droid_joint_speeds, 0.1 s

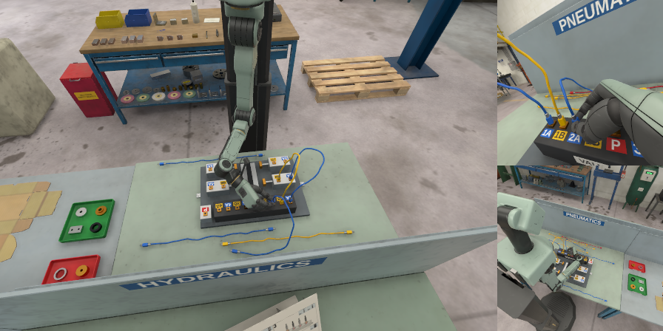R joints 13 -1 93 63 -71 -16, 544 132 102, -8 80 -59, 98 17 10, 0, tips 21 44 147, 22 70 150, 9 54 76, -14 52 67. Torso joints 745. Base. Camera 1073 66 1033, -62 -4 -79, -5 100 -1

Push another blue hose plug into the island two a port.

[0.01, 0.01, 0.00, 0.00, -0.01, 0.01, 1.00, -0.005, -0.096, 0.030, -0.016, 0.101, 0.036, 0.000, 0.000, 0.000, 0.000, 0.000, 0.000, 0.000, 0.000, 0.000, 0.00]
